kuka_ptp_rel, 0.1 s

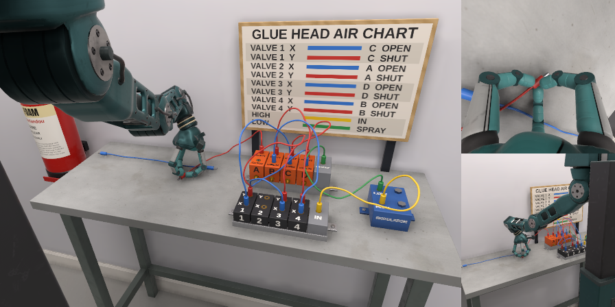R joints -20 50 36 -28 -106 -99, 509 142 2, -43 9 -90, -26 94 22, 10, tips 0 -15 135, 10 6 132, -12 7 135. Torso joints 683. Base. Camera -189 -326 534, 80 35 -48, 37 -93 -5

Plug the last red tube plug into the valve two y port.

PTP_REL {A1 -0.01, A2 -0.64, A3 1.36, A4 -0.08, A5 -0.58, A6 -0.30}
GRIP(0.0)
SET_torso({t1 10.0})
